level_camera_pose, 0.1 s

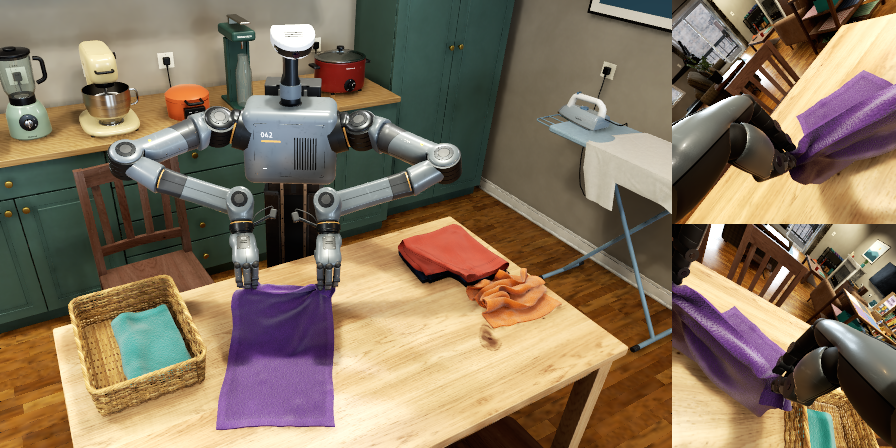R -196 929 1190, 1 100 -6, 18 -6 -98, 0, tips 17 35 124, 24 53 125, 6 50 125, -13 48 121. L -4 930 1194, 0 100 -7, -9 7 99, 0, tips 16 -36 124, 24 -52 125, 6 -53 125, -13 -48 121. Base. Camera 1915, 2 53 85, 100 -3 0
R451732547501600494518494402000t500500500i500500500m500500500r500500500 L499732549500600493491507599000t500500500i500500500m500500500r500500500 B500500500

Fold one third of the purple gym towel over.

R451739553500600496517496402000t504535483i498479490m500489493 L499739554501600495491505600000t505467483i498522490m500511494
